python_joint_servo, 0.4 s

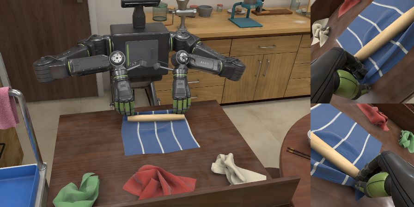R joints 91 44 -81 131 -120 90 -93, 419 -105 826, 0 8 -100, 100 0 0, 0, tips 17 41 125, 22 53 126, 4 48 125, -13 47 122, -28 49 109. L joints 74 41 -67 132 53 -97 70, 410 98 805, 0 0 -100, -98 19 0, 14, tips 15 -30 125, 21 -60 126, 4 -59 126, -13 -61 122, -28 -63 109. Torso joints 218. Base. Camera 1386 -207 1496, -82 18 -54, 20 98 1
right.servo_j([1.580, 0.769, -1.411, 2.288, -2.098, 1.571, -1.631])
right.gripper.move(0.000)
right.move_thumb(0.017, 0.041, 0.125)
right.move_index(0.022, 0.053, 0.126)
right.move_middle(0.004, 0.048, 0.125)
right.move_ring(-0.013, 0.047, 0.122)
right.move_little(-0.028, 0.049, 0.109)
left.servo_j([1.286, 0.708, -1.163, 2.309, 0.920, -1.694, 1.226])
left.gripper.move(0.014)
left.move_thumb(0.015, -0.030, 0.125)
left.move_index(0.021, -0.060, 0.126)
left.move_middle(0.004, -0.059, 0.126)
left.move_ring(-0.013, -0.061, 0.122)
left.move_little(-0.028, -0.063, 0.109)
torso.move(0.218)
base.move(0.000, 0.000, 0.000)

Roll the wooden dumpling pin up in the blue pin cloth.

right.move_thumb(0.019, 0.073, 0.108)
right.move_index(0.019, 0.034, 0.117)
right.move_middle(0.005, 0.040, 0.121)
left.servo_j([1.282, 0.707, -1.168, 2.303, 0.914, -1.690, 1.224])
left.gripper.move(0.000)
left.move_thumb(0.015, -0.041, 0.124)
left.move_index(0.021, -0.050, 0.126)
left.move_middle(0.004, -0.050, 0.125)
left.move_ring(-0.013, -0.051, 0.122)
left.move_little(-0.028, -0.053, 0.109)
